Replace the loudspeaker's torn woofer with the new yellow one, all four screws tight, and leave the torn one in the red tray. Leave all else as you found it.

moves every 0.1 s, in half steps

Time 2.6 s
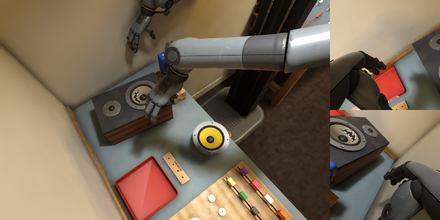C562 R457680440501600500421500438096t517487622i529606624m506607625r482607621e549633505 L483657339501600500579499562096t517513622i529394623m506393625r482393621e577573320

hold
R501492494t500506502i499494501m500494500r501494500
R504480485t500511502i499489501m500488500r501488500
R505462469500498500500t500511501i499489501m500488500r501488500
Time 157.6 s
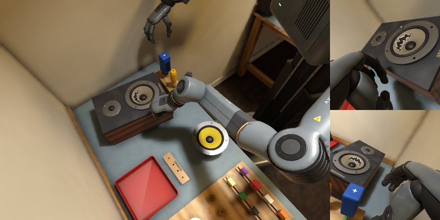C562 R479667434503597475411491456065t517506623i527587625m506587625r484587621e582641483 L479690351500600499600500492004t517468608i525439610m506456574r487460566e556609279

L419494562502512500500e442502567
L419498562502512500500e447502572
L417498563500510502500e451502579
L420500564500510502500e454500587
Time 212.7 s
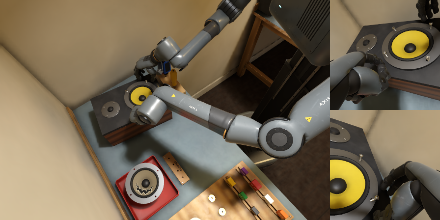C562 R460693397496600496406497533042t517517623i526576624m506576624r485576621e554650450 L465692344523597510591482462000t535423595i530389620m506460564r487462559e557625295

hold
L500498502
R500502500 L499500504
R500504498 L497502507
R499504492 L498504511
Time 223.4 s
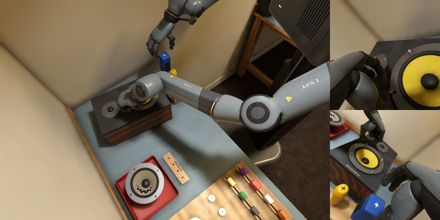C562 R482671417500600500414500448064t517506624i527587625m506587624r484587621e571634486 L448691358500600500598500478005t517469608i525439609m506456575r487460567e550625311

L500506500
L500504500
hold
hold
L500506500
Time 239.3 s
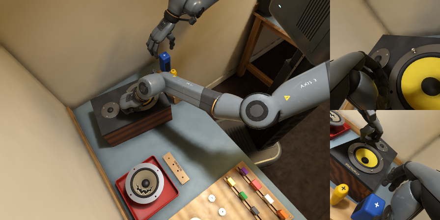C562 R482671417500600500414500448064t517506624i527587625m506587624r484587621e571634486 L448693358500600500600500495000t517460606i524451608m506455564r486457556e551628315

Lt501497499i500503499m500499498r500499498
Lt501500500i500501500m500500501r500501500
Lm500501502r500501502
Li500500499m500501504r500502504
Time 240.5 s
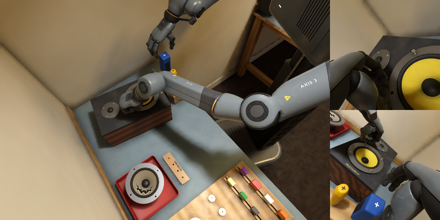C562 R482671417500600500414500448064t517506624i527587625m506587624r484587621e571634486 L448692358500600500600500495000t517461607i524450608m506456569r487458561e551628314

L500490498500506500500t501499500
L500492498500510500500t500502500i500497500m500500502r500501502
L500494498500512500500t500507501i501490501m500500505r500501505
L497496496500514500500t500510502i501487501m500500506r500501505
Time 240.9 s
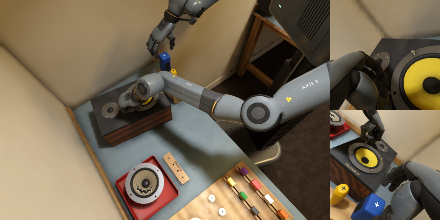C562 R482671417500600500414500448064t517506624i527587625m506587624r484587621e571634486 L448691357500600500599500487000t517464607i525444609m506456572r487460564e551627312

L497496496500516500500t500507500i501490500r500500504
L499496496500514500500t500504500r500500502
L500496498500510500500i500499500
L500498500500506500500
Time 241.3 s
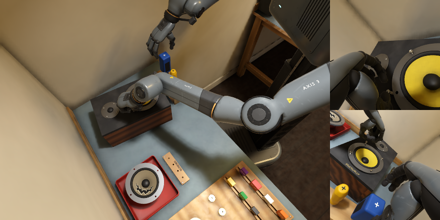C562 R482671417500600500414500448064t517506624i527587625m506587624r484587621e571634486 L447690357499600500598500478007t517470608i525437609m506456575r487460567e550626311

L500498500
hold
hold
hold
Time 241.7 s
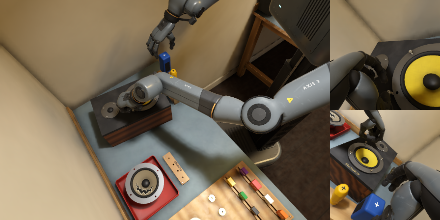C562 R482671417500600500414500448064t517506624i527587625m506587624r484587621e571634486 L447690357500600500597500477007t517470608i525437609m506456575r487460567e550626310

hold
hold
hold
hold
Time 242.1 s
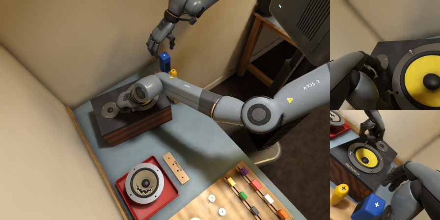C562 R482671417500600500414500448064t517506624i527587625m506587624r484587621e571634486 L447690357500600500597500477007t517470608i525437609m506456575r487460567e550626310

hold
hold
hold
L500500500
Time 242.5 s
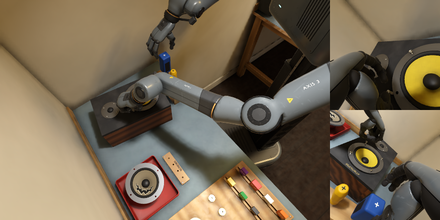C562 R482671417500600500414500448064t517506624i527587625m506587624r484587621e571634486 L447690357500600500597500477007t517470608i525437609m506456575r487460567e550626310

hold
L500500500500496500500t501499500i500501500
L500500498500486500500
L502500498500478500500t500499500
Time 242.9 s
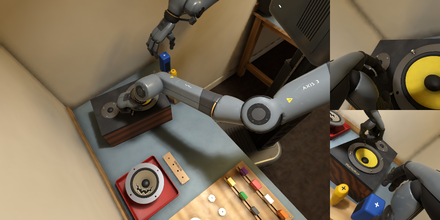C562 R482671417500600500414500448064t517506624i527587625m506587624r484587621e571634486 L447690356500600500598500482006t517470608i525438609m506456575r487460567e550626311

L502500498500472500500
L502500498500468500500
L501500496500466500500
L502500498500466500500
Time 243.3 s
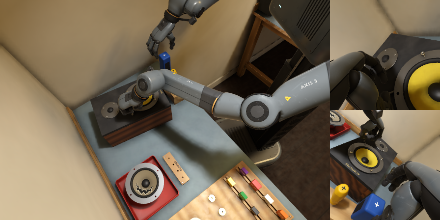C562 R482671417500600500414500448064t517506624i527587625m506587624r484587621e571634486 L447690356500600500600500505006t517469608i525438609m506456575r487460567e551628315

L501500496500470500500
L502500498500478500500
L500500498498488500500
hold
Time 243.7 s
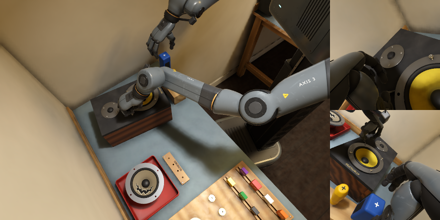C562 R482671417500600500414500448064t517506624i527587625m506587624r484587621e571634486 L447690355500600500597500522006t517469608i525438609m506456575r487460567e551629318

L500500500500500500500
hold
hold
L499502496512498498500i500501500
L499504492524496496500
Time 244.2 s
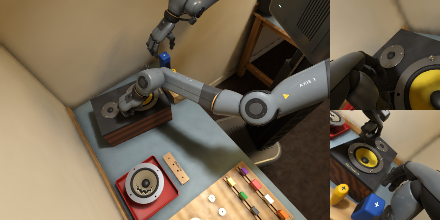C562 R482671417500600500414500448064t517506624i527587625m506587624r484587621e571634486 L447690355501600506597498523005t517469608i525438609m506456575r487460567e551629318

L498508488532496495500
L498510486534496496500e506502477
L497510484536496496500
L498508486536496496500
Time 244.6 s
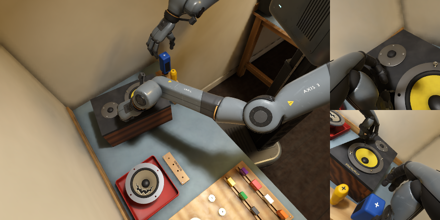C562 R482671417500600500414500448064t517506624i527587625m506587624r484587621e571634486 L447692353504595532596488524005t517469608i525439609m506456575r487460567e553629313

L498508488532496497500
L499506492528496495500
L499504494516498497500
hold
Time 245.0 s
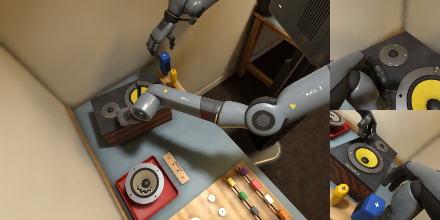C562 R482671417500600500414500448064t517506624i527587625m506587624r484587621e571634486 L446693352505588546595482524005t517469608i525439609m506456575r487460567e554630312

L500500500500500500500
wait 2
L501502504
L501508508
L502512510
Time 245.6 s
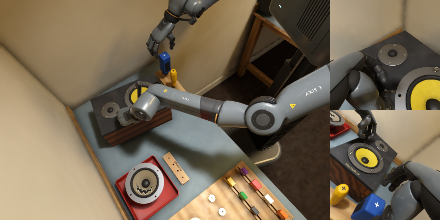C562 R482671417500600500414500448064t517506624i527587625m506587624r484587621e571634486 L446694353505588546595482524005t517469608i525439609m506456575r487460567e553630313

L502514510
L501516506
L500516502
L500512500
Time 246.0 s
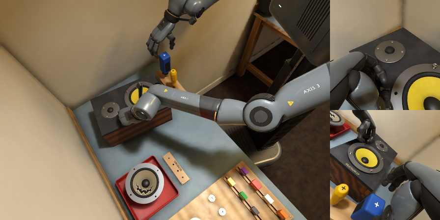C562 R482671417500600500414500448064t517506624i527587625m506587624r484587621e571634486 L447697354506588546595482524005t517469608i525439609m506456575r487460567e553630315

L500508500
hold
hold
Lt500498500i500502501
Lt500496500i499505501
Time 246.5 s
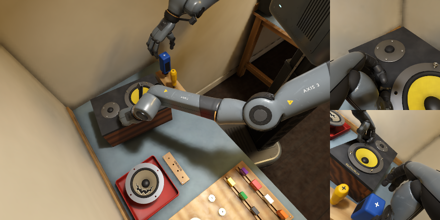C562 R482671417500600500414500448064t517506624i527587625m506587624r484587621e571634486 L446698354505589546595482524005t517469608i525440609m506456575r487460567e553630315

Lt500495500i499505500
Li499505500
Lt500497500i499505500
Lt500497500i499505500
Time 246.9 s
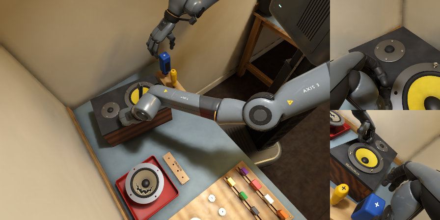C562 R482671417500600500414500448064t517506624i527587625m506587624r484587621e571634486 L447698354505589546595482524000t517464608i525446609m506456575r487460567e553630315

Lt500497500
L500504498t500496500
Lt500500499i500502499
Lt501498498i500504497m500500498r500500498
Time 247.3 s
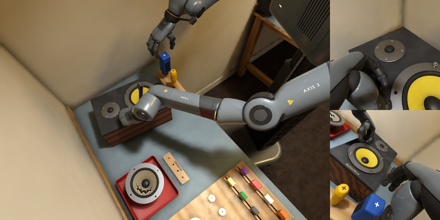C562 R482671417500600500414500448064t517506624i527587625m506587624r484587621e571634486 L447698354505589546595482524000t517463608i524448610m506456575r487460567e553630315

Lt500497498m500500497r500500497
Li499504497
L500502500m500500497r500500497
L502498500m500500497r500500497
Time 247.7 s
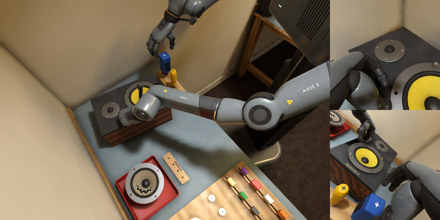C562 R482671417500600500414500448064t517506624i527587625m506587624r484587621e571634486 L446698354505589546595482524000t517463607i524449609m506456572r487460564e553630316

L502494500m500500497
L500490498t501497499i500503498m500500497r500500497
L500486498t501498499m500500497r500499498
L500484500m500500499r500499499
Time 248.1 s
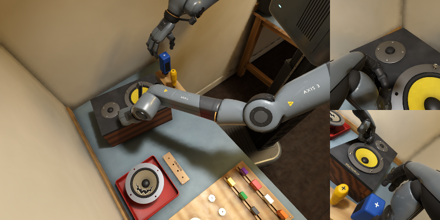C562 R482671417500600500414500448064t517506624i527587625m506587624r484587621e571634486 L446696354505588546595482524000t517463607i524449609m506456568r487459560e553630314

L500484502
L500484502m500500501r500500501
L500488500
hold
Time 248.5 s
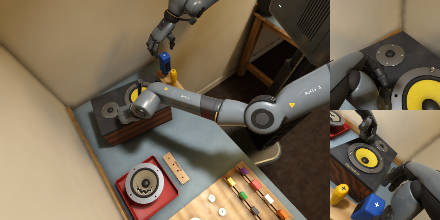C562 R482671417500600500414500448064t517506624i527587625m506587624r484587621e571634486 L447693354505589546595482524000t517463607i524449609m506456568r487459560e553630313

hold
hold
L500498502496504503500
L500498502491510508500
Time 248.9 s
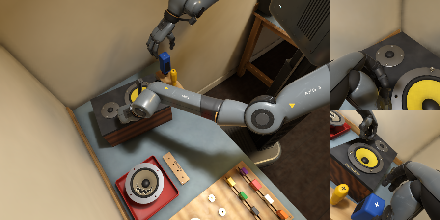C562 R482671417500600500414500448064t517506624i527587625m506587624r484587621e571634486 L446693355505589544596484522000t517463607i524449609m506456568r487459561e553630313

L501498504484516511500
L501496506480520514500
L501494508478522516500
L501496506478522516500
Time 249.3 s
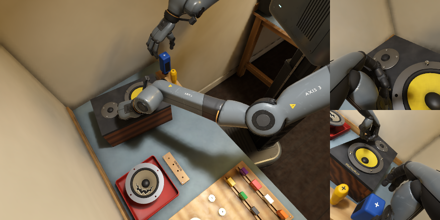C562 R482671417500600500414500448064t517506624i527587625m506587624r484587621e571634486 L447692355501595530600497509000t517463607i524449609m506456568r487459561e554631312

L501496506478522514500
L501496506478522514500
L501496506478522516500
L503496506478522516500
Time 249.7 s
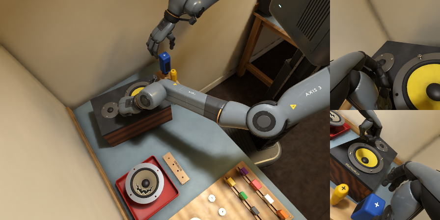C562 R482671417500600500414500448064t517506624i527587625m506587624r484587621e571634486 L446691356493599514599508491000t517463607i524449609m506456568r487459561e555631310

L503496506478522516500
L503498506480520516500
L501498506480520516500
L503498506478522514500
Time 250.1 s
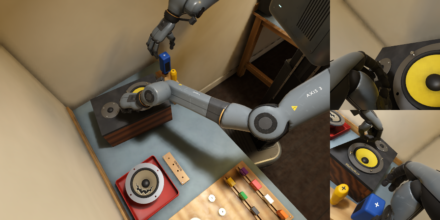C562 R482671417500600500414500448064t517506624i527587625m506587624r484587621e571634486 L447691357482598500595517474000t517463607i524449609m506456568r487459561e556631308

L503498506478522514500e500494488
L503498506478522516500
L501498504478522516500
L503498506478522514500
